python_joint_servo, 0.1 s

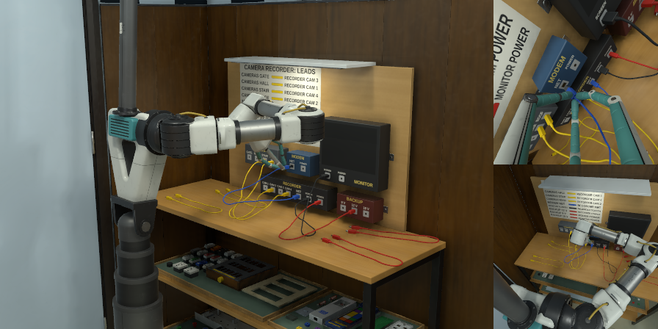R joints 97 37 -87 115 -130 84 79, 632 -55 176, 70 1 -71, -71 -1 -70, 7, tips 0 -14 200, 7 3 199, -8 3 199. Torso joints 304. Base. Camera -1025 -1635 717, 66 71 -23, 73 -68 -1
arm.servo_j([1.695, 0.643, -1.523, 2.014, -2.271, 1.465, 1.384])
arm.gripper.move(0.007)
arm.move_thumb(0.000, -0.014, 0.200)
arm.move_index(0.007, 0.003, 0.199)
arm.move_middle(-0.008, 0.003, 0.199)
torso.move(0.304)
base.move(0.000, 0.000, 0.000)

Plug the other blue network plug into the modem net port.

arm.servo_j([1.694, 0.644, -1.523, 2.011, -2.273, 1.461, 1.380])
arm.gripper.move(0.000)
arm.move_thumb(0.000, -0.014, 0.199)
arm.move_index(-0.002, 0.002, 0.196)
arm.move_middle(0.001, 0.002, 0.196)
